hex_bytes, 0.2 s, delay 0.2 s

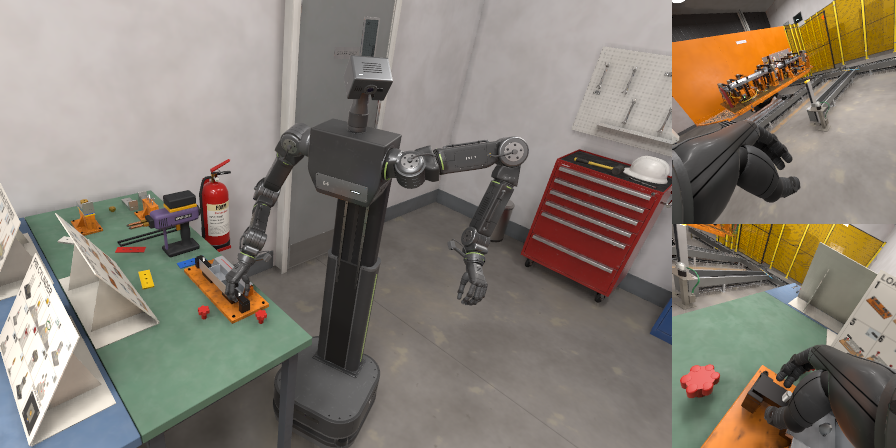R -236 944 1127, 17 97 -17, -72 1 -69, 32, tips 13 17 104, 20 61 105, 5 62 105, -8 34 52, -18 33 48. L 476 786 1009, -31 91 -26, -21 20 96, 18, tips 12 -24 105, 17 -55 105, 3 -54 105, -10 -55 102, -23 -56 92. Base. Camera 1009, 5 49 87, 99 -10 0

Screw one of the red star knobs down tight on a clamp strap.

8657F970C8067E978E992800800800800800800800800800800800800800800800800800800800800800C59800800800800800800800800800800800800800800800800800800
